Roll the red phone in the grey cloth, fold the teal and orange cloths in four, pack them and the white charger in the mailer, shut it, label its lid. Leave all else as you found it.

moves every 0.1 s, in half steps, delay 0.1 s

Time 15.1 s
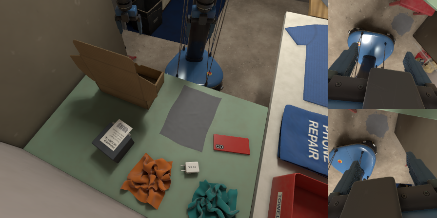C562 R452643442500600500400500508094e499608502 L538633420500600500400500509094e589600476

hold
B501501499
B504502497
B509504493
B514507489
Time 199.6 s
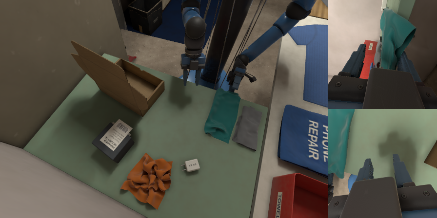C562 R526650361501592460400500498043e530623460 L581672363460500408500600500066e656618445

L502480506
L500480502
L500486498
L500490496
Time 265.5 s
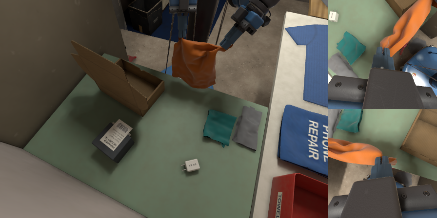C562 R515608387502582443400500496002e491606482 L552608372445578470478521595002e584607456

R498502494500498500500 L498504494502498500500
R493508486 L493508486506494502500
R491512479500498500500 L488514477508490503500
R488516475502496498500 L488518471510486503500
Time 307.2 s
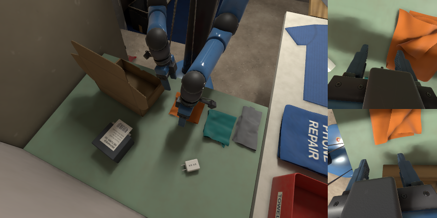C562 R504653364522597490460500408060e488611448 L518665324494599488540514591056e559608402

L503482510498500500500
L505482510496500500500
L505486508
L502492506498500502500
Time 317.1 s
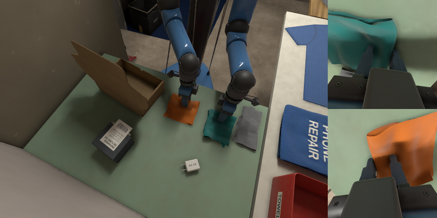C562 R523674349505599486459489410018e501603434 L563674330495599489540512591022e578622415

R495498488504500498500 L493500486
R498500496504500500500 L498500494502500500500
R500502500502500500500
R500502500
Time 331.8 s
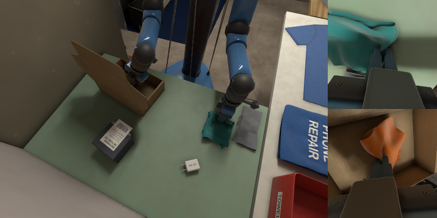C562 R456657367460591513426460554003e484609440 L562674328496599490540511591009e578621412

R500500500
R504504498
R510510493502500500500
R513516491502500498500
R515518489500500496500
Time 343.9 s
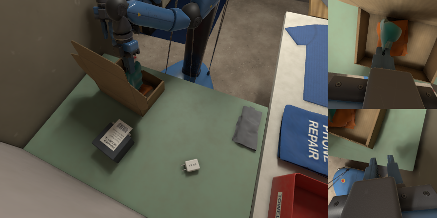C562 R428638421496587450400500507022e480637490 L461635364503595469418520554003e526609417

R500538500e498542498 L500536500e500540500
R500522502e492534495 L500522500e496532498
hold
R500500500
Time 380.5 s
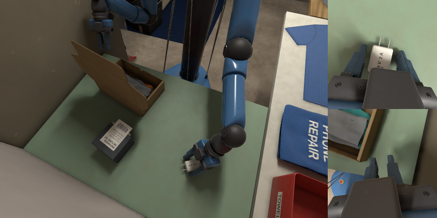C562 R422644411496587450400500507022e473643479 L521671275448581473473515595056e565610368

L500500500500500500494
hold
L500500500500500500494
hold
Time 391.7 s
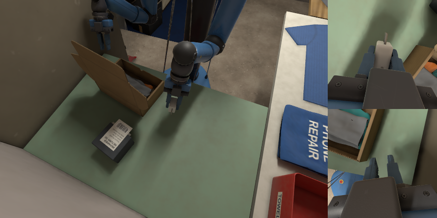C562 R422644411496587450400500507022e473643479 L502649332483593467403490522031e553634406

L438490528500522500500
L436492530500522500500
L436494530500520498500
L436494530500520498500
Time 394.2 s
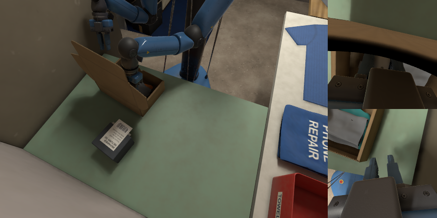C562 R422644411496587450400500507022e473643479 L458659353487597480415500553031e530623407

L500508500
L500510500
L502510500
L502510500
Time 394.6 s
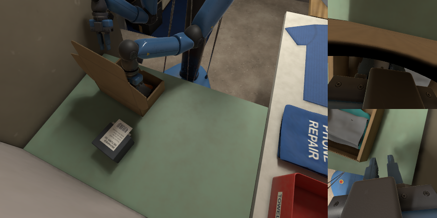C562 R422644411496587450400500507022e473643479 L458661353487597480415500553031e530624407

L500510500
L500510500
L500508500
L500508500
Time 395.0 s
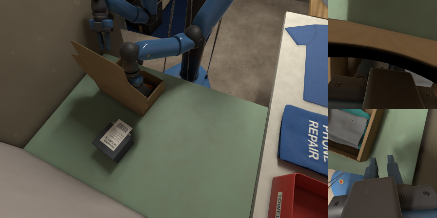C562 R422644411496587450400500507022e473643479 L458664353487597480415500553031e531624407

L500510500
L500510500
L500508498
L500508498
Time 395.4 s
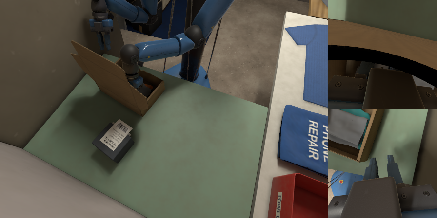C562 R422644411496587450400500507022e473643479 L458666352487597480415500553031e531624407

L500510500
L500512500498500500500
L500512500
L500512500
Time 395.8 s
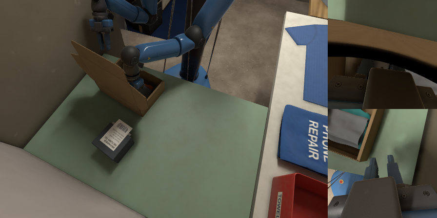C562 R422644411496587450400500507022e473643479 L458668352487597479415500553031e531625407

L500498500
hold
hold
hold
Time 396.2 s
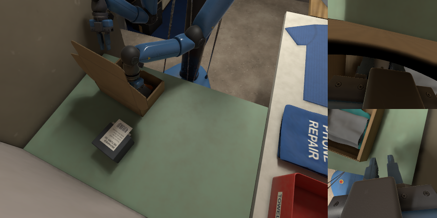C562 R422644411496587450400500507022e473643479 L458667352487597479415500553031e531625407

hold
hold
L500502500500500500513
hold
L500500500
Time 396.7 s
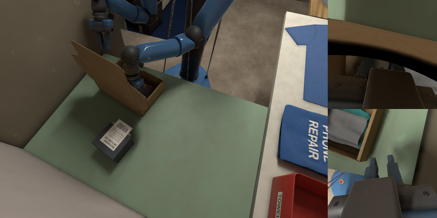C562 R422644411496587450400500507022e473643479 L458667352487597479415500553031e531625407

hold
hold
hold
hold
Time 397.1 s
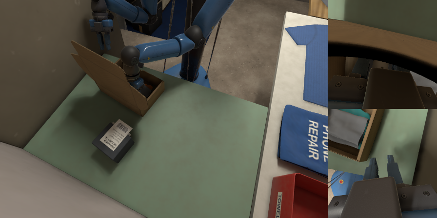C562 R422644411496587450400500507022e473643479 L458667352487597479415500553044e531625407

hold
hold
L500498500
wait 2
L502492500
L502486502
L502478504
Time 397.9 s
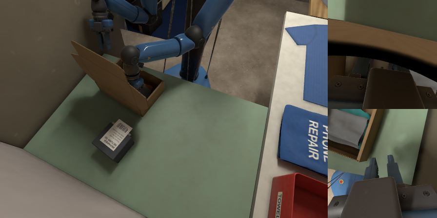C562 R422644411496587450400500507022e473643479 L458666352487597479415500553044e531625407

L502472506
L504466506
L506464508500502500500
L511462509498506502500
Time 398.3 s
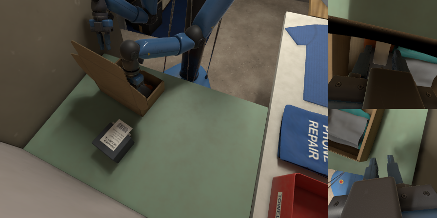C562 R422644411496587450400500507022e473643479 L458661353487597479415500553044e531624408

L517462511494510504500
L531458512488516507500
L545456513486520507500
L545462511488518507500
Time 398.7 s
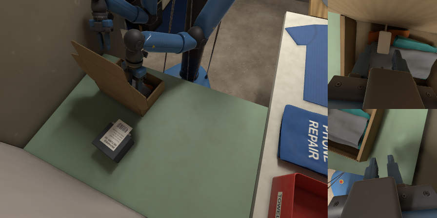C562 R422644411496587450400500507022e473643479 L464651356481595475421500562044e537629411

L535474508490512505500
L518488503
L504496500
hold
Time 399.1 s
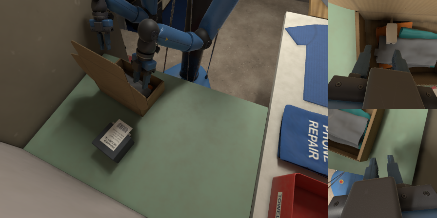C562 R422644411496587450400500507022e473643479 L470646357476593471426502567044e541632413

hold
hold
R502492500e500492500 L500492502e500492500
R500478500e500478500 L500478500e500480500
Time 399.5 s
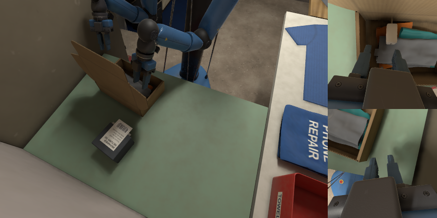C562 R422644411496587450400500507022e473643479 L470646357476593471426502567044e541631413

R500464500e500466500 L500464500e500466500
R500454502e498460498 L500454500e500458498
R500448502e494458496 L500448500e498456498
R500450500e494458496 L500450500e498458498
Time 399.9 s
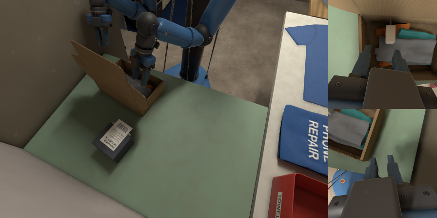C562 R422635411496587450400500507022e472634478 L470637357476593471426502567044e540623413

R500456498e498460498 L500456500e500460500
R500460500e500460500 L500460500e502460500
R500462500e502460502 L500462500e502460502
R500460500e502458502 L500460502e502460500
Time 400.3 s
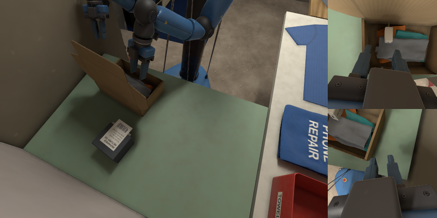C562 R422625411496587450400500507022e472625478 L469627357476593471426502567044e540614412

R500460500e502458502 L500460502e502460500
R500460500e502458502 L500460500e502460500
R502460502e502458502 L502460500e502460500
R502464500e504460504 L502466500e504462502
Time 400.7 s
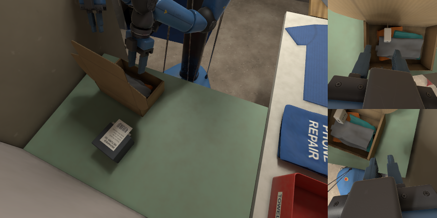C562 R422617411496587450400500507022e472616478 L469619357476593471426502567044e540605413

R500478500e506468506 L500478500e504470504
hold
hold
hold
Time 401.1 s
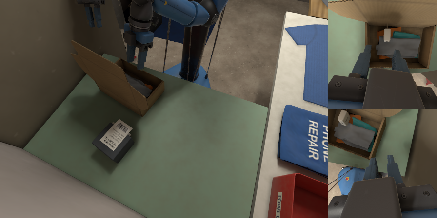C562 R422613411496587450400500507022e473612479 L470615357476593471426502567044e541601413

hold
hold
R498496496502496504514 L510494495498508498492
R495494490505494508500 L519490489496516494500
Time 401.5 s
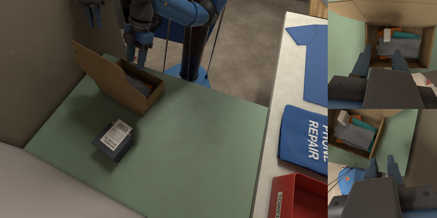C562 R422613411496587450400500507022e473612479 L469615357476593471426502567044e541601413

R493492484507490510500 L525490480495522492500
R491492479507488512500 L528488474493526490500
R488494475507486514500 L528486472493528490500
R486494473509486513500 L524488470493528488500
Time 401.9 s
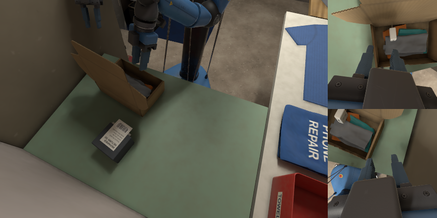C562 R420612407493589454400491499036e469611474 L475612353477593471440510579036e543601410

R486494471509486513500 L520490471493528488500
R484494469509488513500 L518490471493528488500
R484494467507488514500 L516490471491528491500
R484494467507486514500 L512492469491528491500
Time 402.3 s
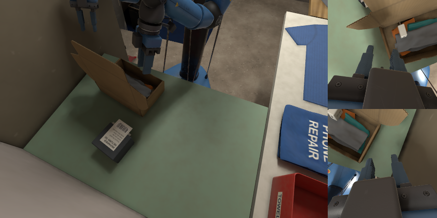C562 R417611402489590459402483489036e466610469 L479610347478593472457517589036e543600407

R482496465509486513500 L506494470493528488500
R482496463509486513500 L502496470493528488500
R481496461509484511500 L498498470493530490500
R481496461509482511500 L496500470493530490500
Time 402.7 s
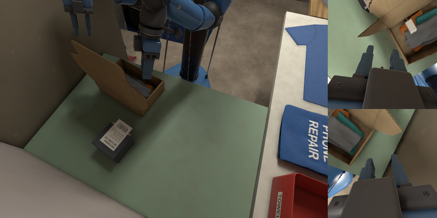C562 R413610394484591463406474477036e462608462 L481609340479593471479525595036e542598404

R479498457509482509500 L492498466493528490500
R479498453511480509500 L490498465493528490500
R477498451511480509500 L488498463495530490500
R477498451510480507500 L485500461495528490500
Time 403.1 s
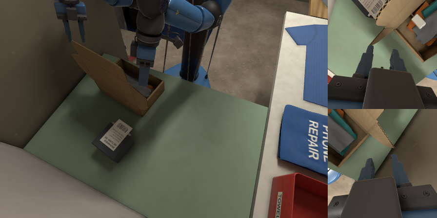C562 R408609383481593468414469460036e456602451 L479609332480594471506530595036e539593398

R481498461508484505500 L488500467495522492500
R488498473506490506500 L493500478496516496500
R495498486 L495498490498508498500
hold
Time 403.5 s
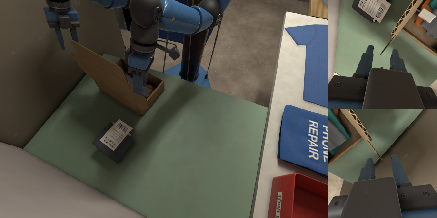C562 R404610375481594472420469449036e454599446 L477610325480594472522532592036e537590394

hold
R500498502
hold
hold
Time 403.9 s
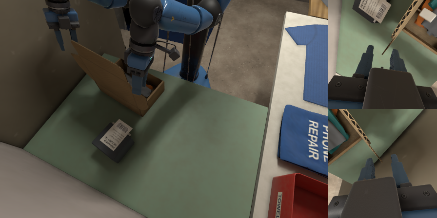C562 R404609375480594472420468449036e454599446 L477609326481594472522532592036e537590394

R500510500 L500510500
R500520500 L502520500
R500528500 L502530502
R500536502 L500536500
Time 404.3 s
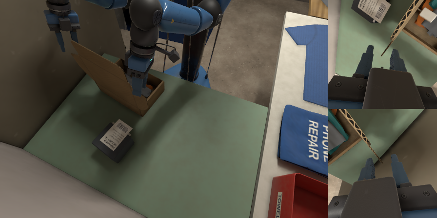C562 R404612375480594472420468449036e454599446 L477612325481594472522532592036e537591395

R500540502500498500500 L500540500
R500538500 L500538500
R500530500 L500528500
R500520500 L500520500
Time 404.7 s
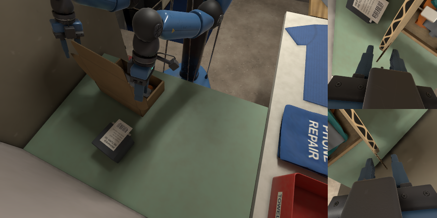C562 R404620375481594472420468449036e456601449 L477620325481594472522532592036e539593397

R500510500 L500510502
hold
hold
hold
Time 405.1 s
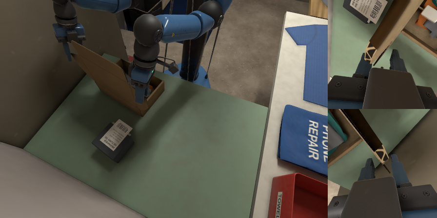C562 R404623375481594472420468449036e457602450 L477623326481594472522532592036e540593397

R502498504498506498488 L502500504500492502488
R506498508498510496500 L505498508502486504500
R511498511496514494500 L507498512504482506500
R513496513496520494500 L507498516505478508500
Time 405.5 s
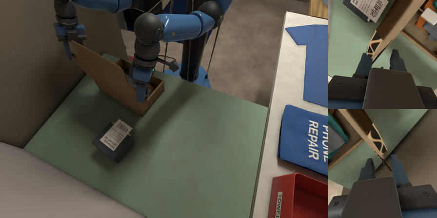C562 R405623376481594471416469455032e458603452 L477623327481594472512531594031e540594398

R515498513496522494500 L507498518505476508500
R517498511496522494500 L505498518505476508497
R519500509495522492500 L503498518505476508500
R519500509495522492500 L501498520505476508500
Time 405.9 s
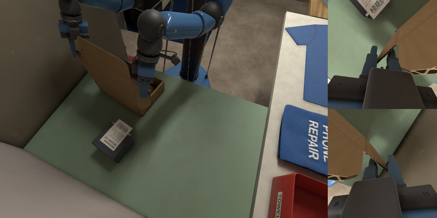C562 R408622378480594471409472469024e459604453 L479623330481594471496528596022e542596400

R518498507495524492500 L499498522505476508500
R518498505495524492500 L497498520505476508500
R520498503495524492500 L495498520506476508500
R520498501494524492500 L493498520506476508500
